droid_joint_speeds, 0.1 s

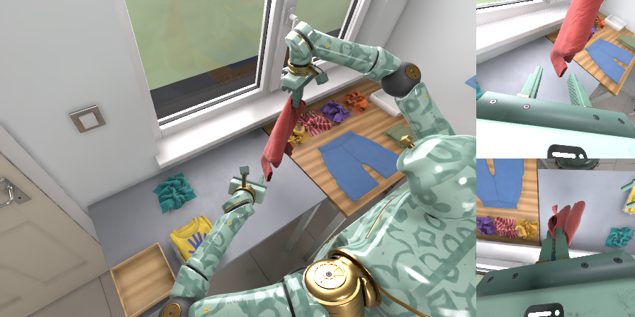R joints 123 6 -102 55 -116 139 -20, 517 -81 504, -10 -12 -99, -27 96 -9, 3. L joints 60 65 -72 131 57 -34 33, 450 120 311, 54 -70 -47, -79 -61 -1, 46. Torso joints 385. Base. Camera 89 470 1049, 49 -37 -79, -55 -83 5

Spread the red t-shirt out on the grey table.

[-0.09, 0.03, 0.19, -0.01, -0.04, -0.09, 0.68, 1.00, 0.00, 0.01, 0.00, 0.00, 0.01, 0.01, -0.01, 0.58, 0.000, 0.000, 0.000, 0.00]
